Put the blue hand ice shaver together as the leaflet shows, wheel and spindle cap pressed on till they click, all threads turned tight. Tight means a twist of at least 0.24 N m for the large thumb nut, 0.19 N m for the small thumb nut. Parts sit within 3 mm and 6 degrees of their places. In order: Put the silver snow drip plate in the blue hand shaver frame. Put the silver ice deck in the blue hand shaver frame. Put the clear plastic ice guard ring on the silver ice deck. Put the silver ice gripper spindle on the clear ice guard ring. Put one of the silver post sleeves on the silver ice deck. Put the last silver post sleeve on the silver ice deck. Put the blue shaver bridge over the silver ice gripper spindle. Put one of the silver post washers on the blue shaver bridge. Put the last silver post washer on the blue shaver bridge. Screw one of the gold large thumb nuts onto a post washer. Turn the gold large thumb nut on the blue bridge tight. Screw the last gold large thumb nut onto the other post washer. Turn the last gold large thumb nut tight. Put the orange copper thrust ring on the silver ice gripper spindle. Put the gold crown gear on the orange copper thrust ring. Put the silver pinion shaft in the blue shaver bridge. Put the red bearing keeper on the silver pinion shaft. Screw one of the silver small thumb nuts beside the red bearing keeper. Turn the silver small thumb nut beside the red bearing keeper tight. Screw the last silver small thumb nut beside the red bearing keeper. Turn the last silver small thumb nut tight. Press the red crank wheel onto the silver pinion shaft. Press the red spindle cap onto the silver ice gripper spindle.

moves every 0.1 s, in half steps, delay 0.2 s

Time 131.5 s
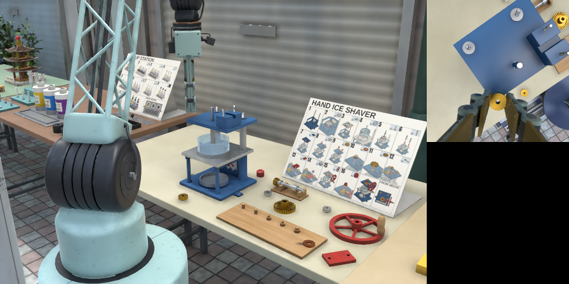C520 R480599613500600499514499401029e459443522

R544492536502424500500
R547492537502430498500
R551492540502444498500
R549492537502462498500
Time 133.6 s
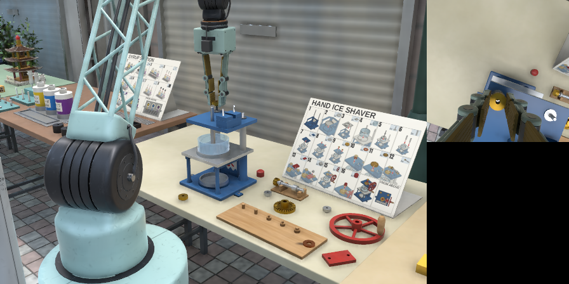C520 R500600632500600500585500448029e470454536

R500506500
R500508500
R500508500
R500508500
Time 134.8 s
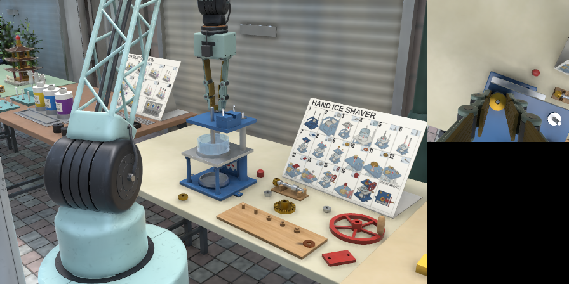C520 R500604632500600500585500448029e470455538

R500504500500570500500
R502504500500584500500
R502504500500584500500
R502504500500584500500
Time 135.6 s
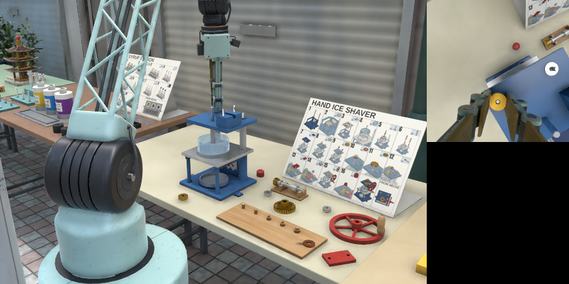C520 R500605632500600500508500400029e470455538

R502504498500584500500
R502504498500584500500
R502504498500584500500
R502504498500584500500
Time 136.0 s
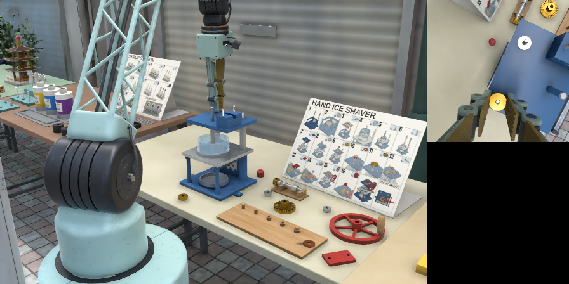C520 R500605632500600500448500414029e471455538

R502504498500584500500
R502504498500584500500
R502504498500584500500
R500504498500584500500
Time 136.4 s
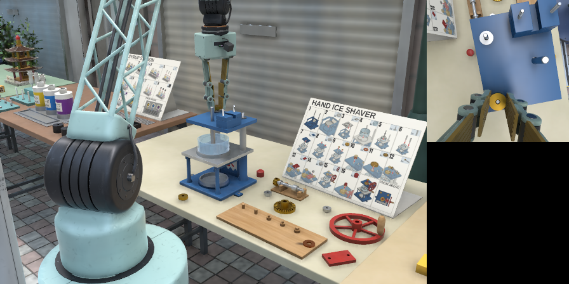C520 R500605632500600500408500460029e471455538

R500504498500584500500
R499504496500584500500
R499504496500584500500
R499504496500584500500
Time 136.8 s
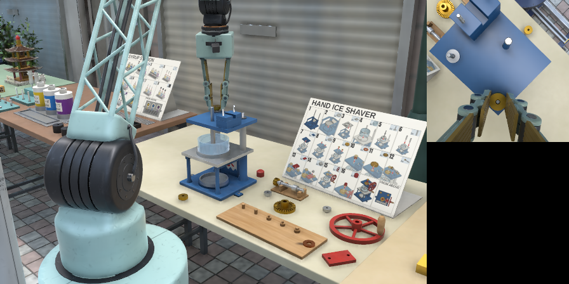C520 R500605632500600500402500521029e471455538

R500504498500584500500
R500506498500584500500
R500506498500584500500
R500506498500584500500
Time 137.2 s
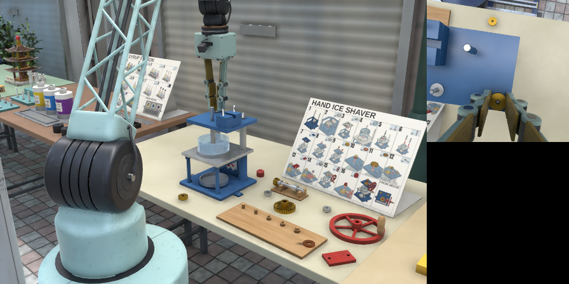C520 R500605632500600500433500574029e471455538

R498506498500584500500
R498506498500584500500
R498506498500582500500
R500506498500582502500
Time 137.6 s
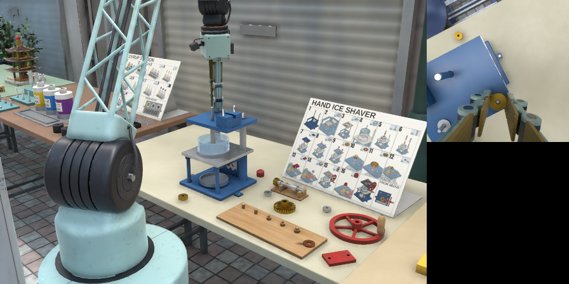C520 R500605632500600500488500599029e470455538

R500506498500584502500
R498506498500584500500
R498506500500584500500
R498506500500584502500
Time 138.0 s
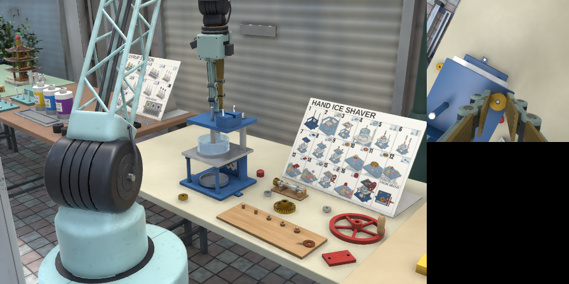C520 R500605632500600501547500588029e470455538

R500506500500584502500
R500506500500584500500
R500506500500584500500
R500506500500584502500
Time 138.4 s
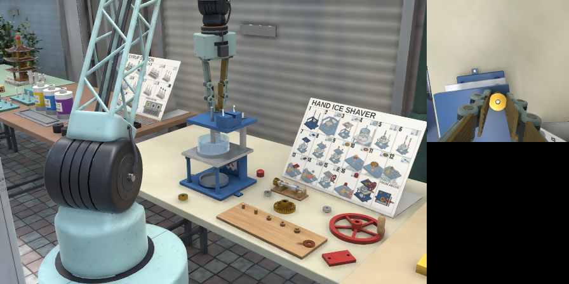C520 R500605632500600500590500544029e470455538

R500506500500574502510
R500506500500544500500
hold
hold
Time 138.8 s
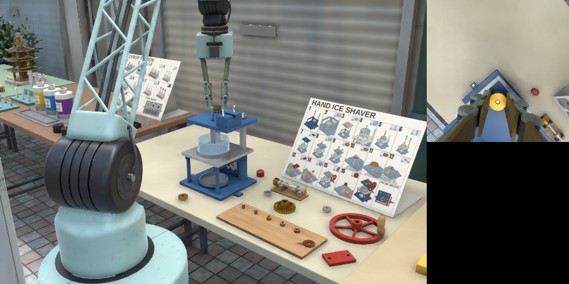C520 R500605632500600500600500490031e470455538

R500498500500490500500
R498498500500458500500
R498500500500430500500
R500500498500418500500
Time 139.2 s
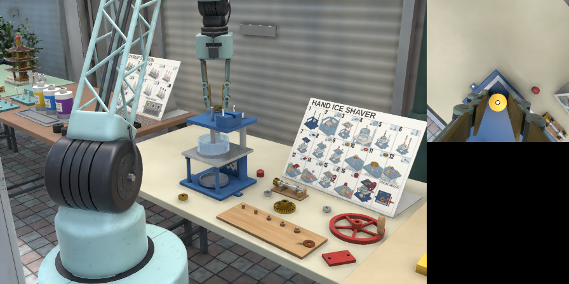C520 R500605632500600500600500494039e470455538

R500500500500416500500
R500498500500416502500
R500500500500418500500
R500500498500418500500
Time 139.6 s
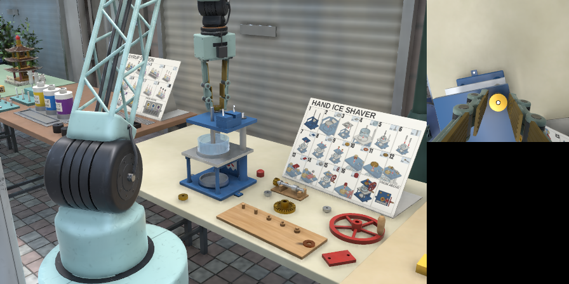C520 R500605632500600500585500552039e470455538

R498500498500418500500
R502500498500418500500
R500500498500418500500
R500498500500418500500
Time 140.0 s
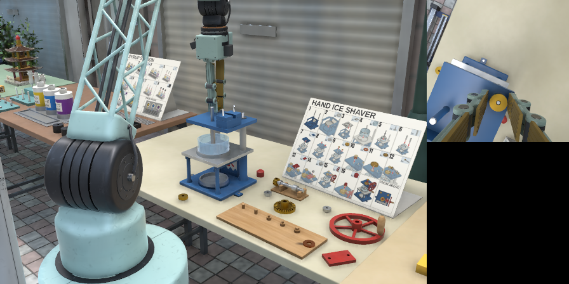C520 R500605632500600500539500592039e470455538

R500500500500416500500
R502500500500416500500
R500500498500418500500
R500498500500418500500
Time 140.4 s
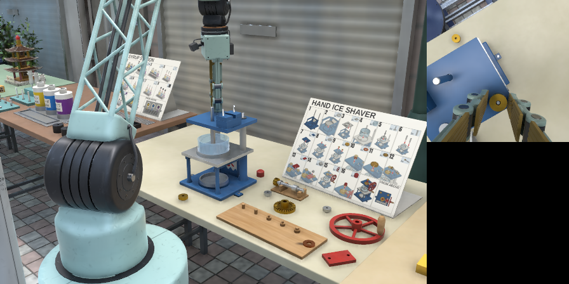C520 R500605632500600500478499598039e470455538

R500500500500418500500
R502500500500418500500
R502500500500418500500
R500500500500416498500
